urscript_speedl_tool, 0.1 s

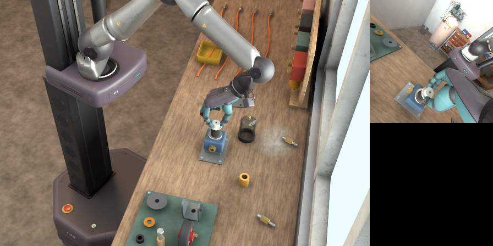R 105 1054 1052, 0 100 -1, -99 0 12, 20, tips 15 29 124, 24 62 125, 6 65 126, -10 41 63, -22 40 57. Base. Camera 1179, 1 71 70, 100 -1 0

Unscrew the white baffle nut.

speedl(in_tool([0.001, 0.003, -0.004, -0.02, 0.00, -0.26]), a=5)
rq_move(243)
set_thumb([0.000, 0.011, -0.005])
set_index([0.000, 0.000, 0.000])
set_middle([0.000, 0.000, 0.000])
set_ring([0.000, 0.000, 0.000])
set_little([0.000, 0.000, 0.000])
set_base([0.000, 0.000, 0.00])
